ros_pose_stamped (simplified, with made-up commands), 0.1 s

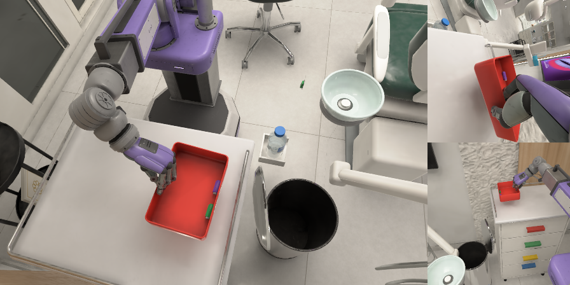R 633 251 1028, 50 4 -87, -22 97 -8, 0, tips 17 41 121, 21 55 121, 5 52 122, -11 48 119, -28 51 106. Camera 787 467 1648, -41 -17 -90, -24 97 -8
pose: {position: {x: 0.6333, y: 0.2506, z: 1.0280}, orientation: {x: -0.119, y: 0.958, z: -0.011, w: 0.259}}
gripper: {position: 0.0000}
thumb: {thumb_x: 0.0168, thumb_y: 0.0414, thumb_z: 0.1207}
index: {index_x: 0.0206, index_y: 0.0550, index_z: 0.1211}
middle: {middle_x: 0.0049, middle_y: 0.0515, middle_z: 0.1220}
ring: {ring_x: -0.0114, ring_y: 0.0479, ring_z: 0.1192}
little: {little_x: -0.0279, little_y: 0.0513, little_z: 0.1065}

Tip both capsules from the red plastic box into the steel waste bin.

pose: {position: {x: 0.6326, y: 0.2642, z: 1.0340}, orientation: {x: -0.139, y: 0.955, z: -0.016, w: 0.261}}
gripper: {position: 0.0006}
thumb: {thumb_x: 0.0168, thumb_y: 0.0654, thumb_z: 0.1077}
index: {index_x: 0.0198, index_y: 0.0371, index_z: 0.1136}
middle: {middle_x: 0.0050, middle_y: 0.0445, middle_z: 0.1185}
ring: {ring_x: -0.0113, ring_y: 0.0439, ring_z: 0.1176}
little: {little_x: -0.0278, little_y: 0.0512, little_z: 0.1067}
